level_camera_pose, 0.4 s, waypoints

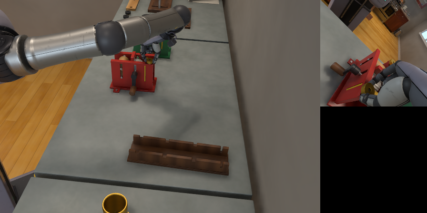R -15 581 964, 1 100 1, -96 0 29, 10, tips 13 23 104, 13 54 105, 6 38 53, -8 36 48. Base. Camera 1515, 2 64 77, 100 -4 0
R496645491501600501404500529010t500500500i500500500m500500500r500500500 B500500500

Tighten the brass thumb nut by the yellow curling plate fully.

R496645491501600501404500529000t505540477i508462476
